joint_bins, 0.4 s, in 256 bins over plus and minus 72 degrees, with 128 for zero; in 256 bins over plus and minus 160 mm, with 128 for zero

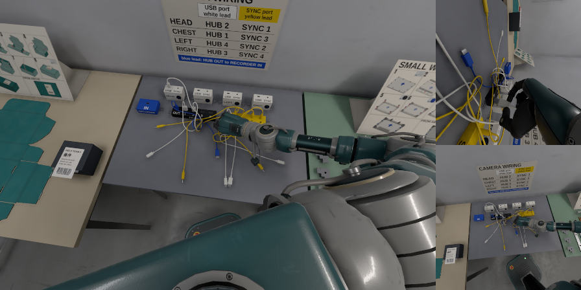R joints 11 60 -57 109 -36 -17 28, 480 -178 95, 77 -16 -62, 28 95 10, 4, tips 20 33 106, 21 60 108, 7 45 62, -10 43 56, -22 42 51. Torso joints 842. Base. Head -18 65. Camera 109 -24 741, 39 -13 -91, -31 -95 0

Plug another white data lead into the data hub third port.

127 106 134 115 110 114 128 0 129 128 128 128 128 128 128 128 128 128 128 128 128 128 128 129 128 128 128 128 128
